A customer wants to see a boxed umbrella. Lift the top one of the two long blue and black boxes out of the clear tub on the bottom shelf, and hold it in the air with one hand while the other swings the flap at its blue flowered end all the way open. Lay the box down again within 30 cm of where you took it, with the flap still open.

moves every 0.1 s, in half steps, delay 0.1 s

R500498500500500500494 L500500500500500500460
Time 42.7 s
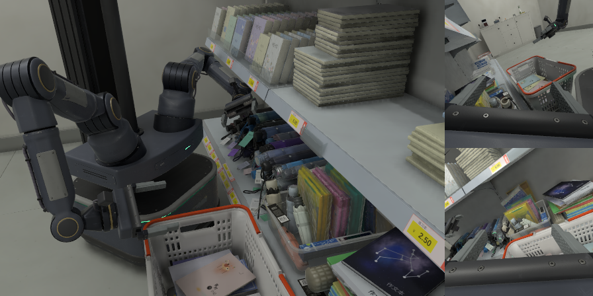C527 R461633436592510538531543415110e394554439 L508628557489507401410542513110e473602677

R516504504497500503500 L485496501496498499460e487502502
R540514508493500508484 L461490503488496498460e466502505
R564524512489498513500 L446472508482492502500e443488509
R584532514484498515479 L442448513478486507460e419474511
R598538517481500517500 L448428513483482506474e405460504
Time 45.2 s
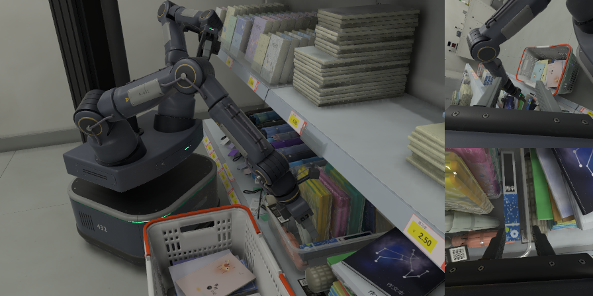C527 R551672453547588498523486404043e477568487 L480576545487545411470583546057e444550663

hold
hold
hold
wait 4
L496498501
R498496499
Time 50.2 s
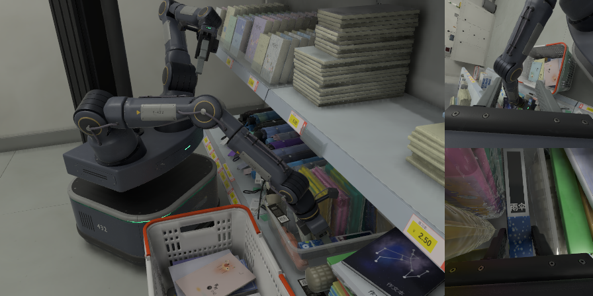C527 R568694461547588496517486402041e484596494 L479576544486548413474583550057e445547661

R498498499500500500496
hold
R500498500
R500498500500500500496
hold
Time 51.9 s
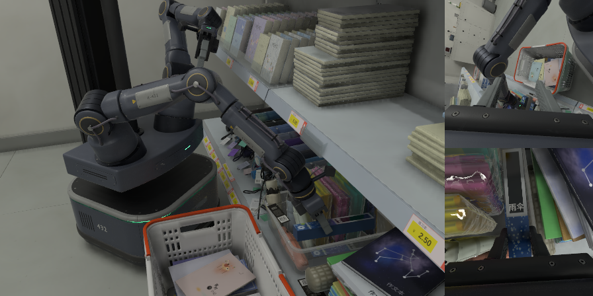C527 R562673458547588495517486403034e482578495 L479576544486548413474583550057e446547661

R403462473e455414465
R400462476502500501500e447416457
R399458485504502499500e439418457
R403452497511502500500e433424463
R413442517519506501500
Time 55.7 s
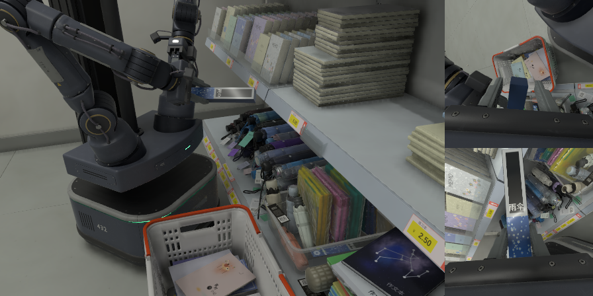C527 R484588507563553557487579440034e378522483 L461585516486579440517561577054e466522628

L495522485
L496512492
hold
hold
L500498500500500500497
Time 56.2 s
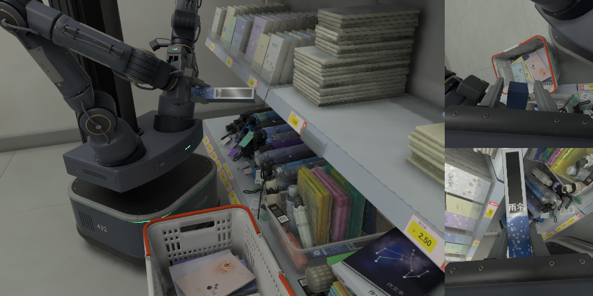C527 R484588507563553557487579440034e378522483 L461589513487579440518561577051e468521623

hold
L500500500500500500497
hold
L499500502500500500497
hold
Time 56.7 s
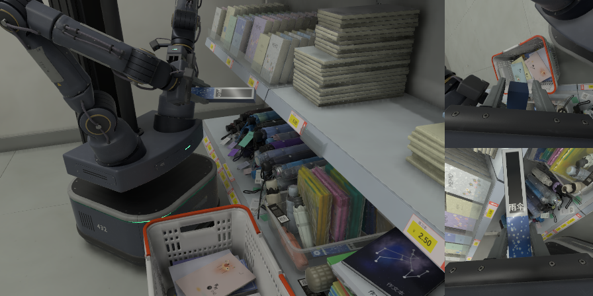C527 R484588507563553557487579440034e378522483 L461589513487579440518561577042e468521623

L498498499500500500497
hold
L499500502500500500497
L499500502
L500498500500500500497
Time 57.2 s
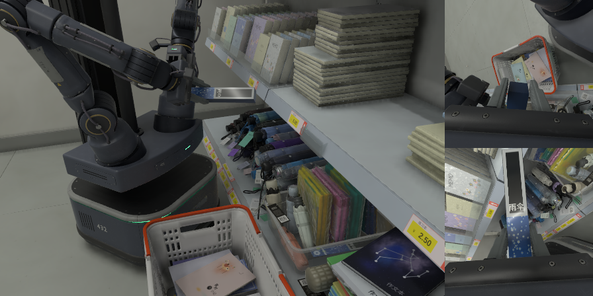C527 R484588507563553557487579440034e378522483 L461589513486579440518561577036e468521623

L500498500
L500500500500500500497
R499498502
L499500502500498500500
L500498500501494503500
L498498499502490507500
L498498499501488509500
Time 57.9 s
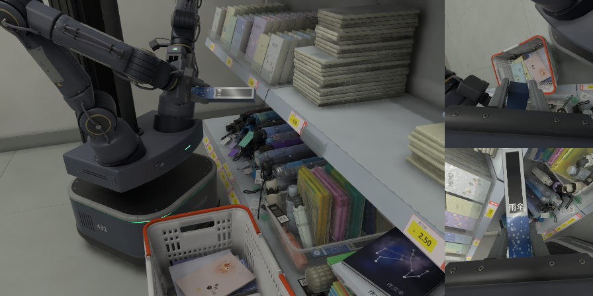C527 R484588508562553557487579440034e378522483 L461589513487579440516561577034e468521623

L497500501501488509500
L497500501503488510500
L497498501503488510500
L497498501503486510500
L496500501502486511500
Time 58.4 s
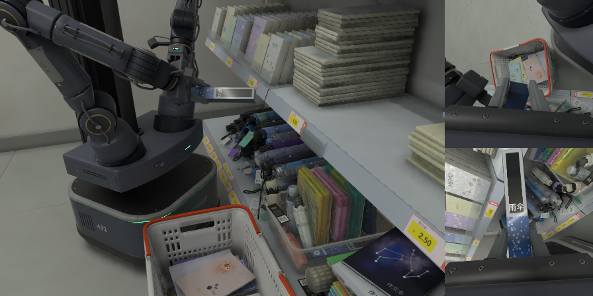C527 R484588507563553557487579440034e378522483 L460589513487579440504561579034e468521623

L496500501502484513500
L496498501503482514500
L494498498505478517500
L494498498504476518500
L494498498505472521507
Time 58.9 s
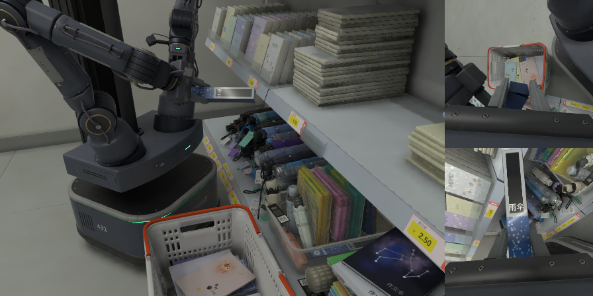C527 R484588507563553557487579440034e378522483 L459588512487579440484558580035e469521623

L494496498504472523500
L494496498504472523507
L494496498504470523500
L494496498505472521507
L497498497504476518500
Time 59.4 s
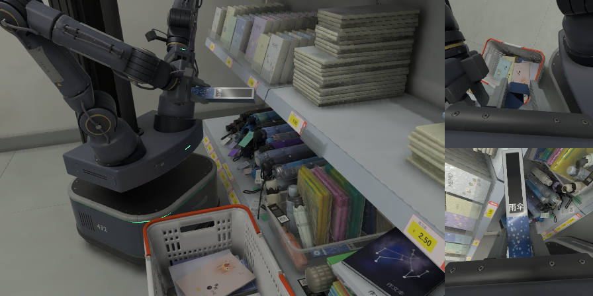C527 R484588507563554557487579440034e378522483 L458588512487579440452548574037e469520622

L499498497502484511500
hold
hold
L502500501
L502500501500500500510
L502500501500500500507
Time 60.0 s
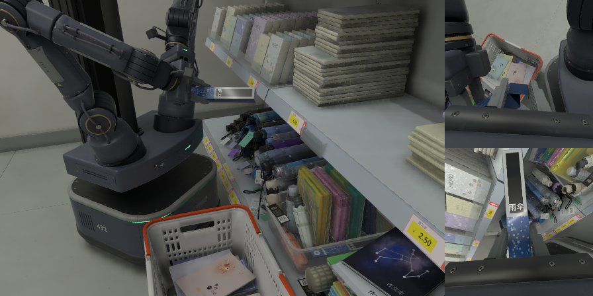C527 R484588507563553556487579440034e378522483 L457587511487579440440541568036e469520622

hold
hold
hold
hold
L495498502
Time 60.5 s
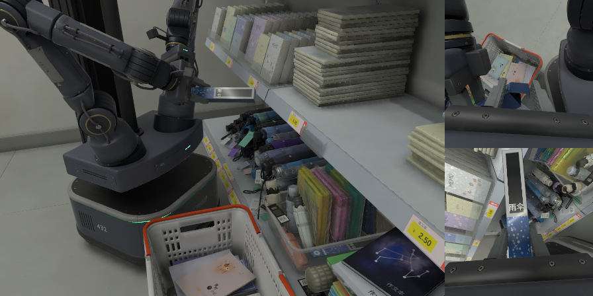C527 R484588507563553557487579440034e378522483 L458587511487579441439541568043e469520621

L477500511499504497500
L460504522498506495500
L454514534498506495500
L461524543
L485530546501502498500
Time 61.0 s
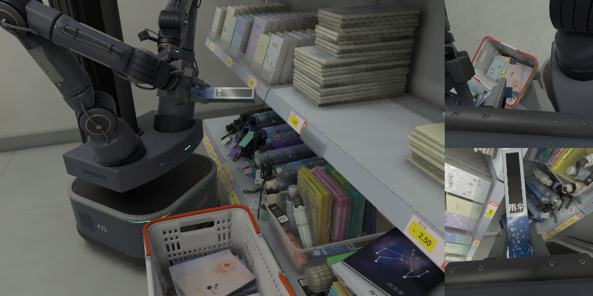C527 R484588507563553557487579440034e378522483 L450589517487579440443544570043e467521625

L508530541
L526524527
L536516513
L530502498
L517492489
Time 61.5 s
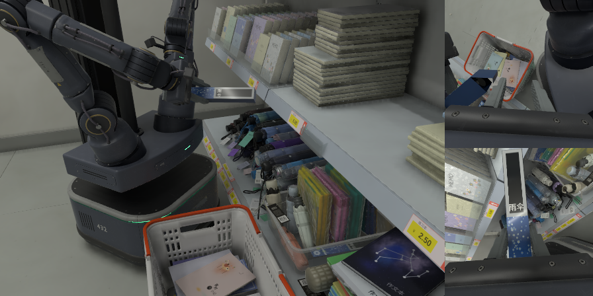C527 R484588507563553557487579440034e378522483 L454596524487579440444544570043e463524633

L502488484500500500500
L489486483
L482484485
L483482481
L489480479
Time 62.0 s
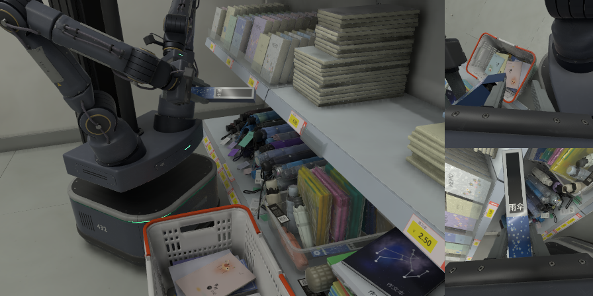C527 R484588507563553557487579440034e378522483 L453592520487579440444544570042e465523630

L494478476
L496478475
L496482475
L499484480
L504488484
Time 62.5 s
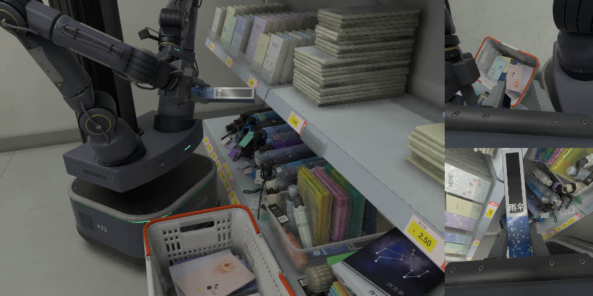C527 R484588507563553557487579440034e378522483 L452587513487579440444543570042e468521624

L507490488
L506492489
L495490502
L483488517
L480482531
